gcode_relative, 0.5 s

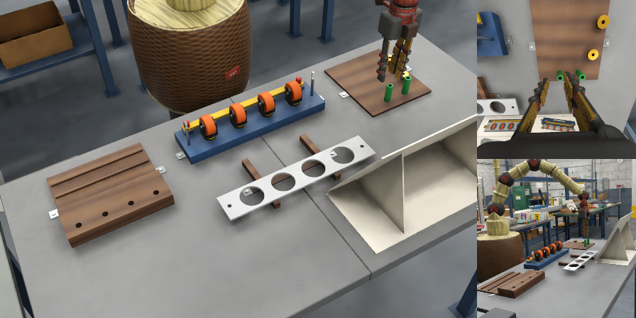R 648 164 109, -1 -1 -100, 25 97 -1, 34. Camera 1237 -832 992, -53 43 -73, 67 74 -5

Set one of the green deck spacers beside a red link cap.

G91 G1 X4.5 Y6.0 Z-13.5
